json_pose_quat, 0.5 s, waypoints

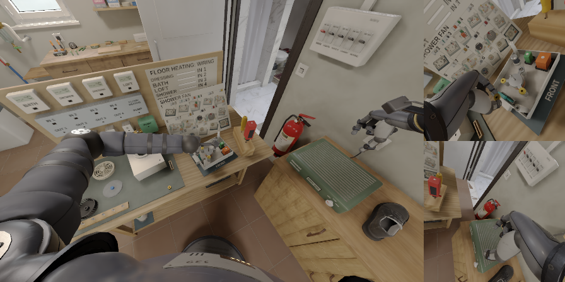R 470 -400 387, 0 0 -100, 99 -14 0, 37, tips 15 11 124, 15 82 126, 6 44 74, -10 40 66, -22 39 60. L 552 147 103, 0 1 -100, -98 -19 0, 5, tips 15 -32 125, 15 -61 126, 7 -44 69, -10 -41 61, -21 -40 55. Base. Head 8 50. Camera 127 10 717, 64 9 -77, 14 -99 0
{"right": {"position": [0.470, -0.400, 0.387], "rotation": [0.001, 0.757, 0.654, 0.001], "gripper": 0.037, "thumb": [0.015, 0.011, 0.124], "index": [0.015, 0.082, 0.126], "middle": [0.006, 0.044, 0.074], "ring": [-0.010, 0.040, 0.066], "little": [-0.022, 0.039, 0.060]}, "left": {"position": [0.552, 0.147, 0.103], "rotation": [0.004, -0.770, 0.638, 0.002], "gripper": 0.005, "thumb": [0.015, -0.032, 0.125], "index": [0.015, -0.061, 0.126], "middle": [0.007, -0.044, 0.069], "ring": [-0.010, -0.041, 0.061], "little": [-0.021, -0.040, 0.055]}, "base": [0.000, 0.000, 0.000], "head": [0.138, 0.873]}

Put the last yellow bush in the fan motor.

{"right": {"position": [0.469, -0.400, 0.388], "rotation": [0.001, 0.756, 0.654, 0.001], "gripper": 0.036, "index": [0.015, 0.083, 0.126], "little": [-0.022, 0.039, 0.059]}, "left": {"position": [0.629, 0.064, 0.116], "rotation": [0.005, -0.770, 0.638, 0.001], "gripper": 0.000, "thumb": [0.015, -0.039, 0.123], "index": [0.016, -0.054, 0.124], "middle": [0.007, -0.043, 0.069], "ring": [-0.010, -0.042, 0.061]}}
